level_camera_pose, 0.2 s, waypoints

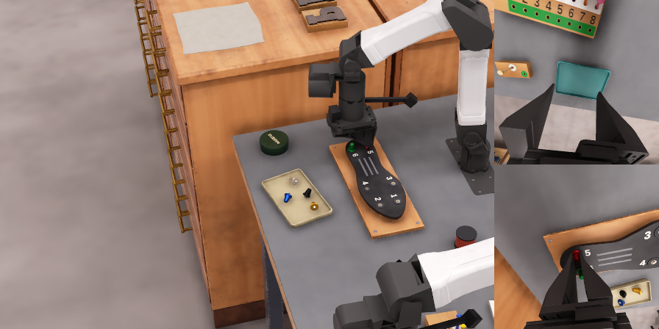R 209 1219 1461, 1 100 1, 19 0 -98, 12. L 207 1160 780, -1 100 4, 20 4 -98, 75. Camera 2048, -4 66 75, 100 6 0
R552805615501600501519500402012 L552790445499600504520504402075

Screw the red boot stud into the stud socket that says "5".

R552805615501600501476501403002
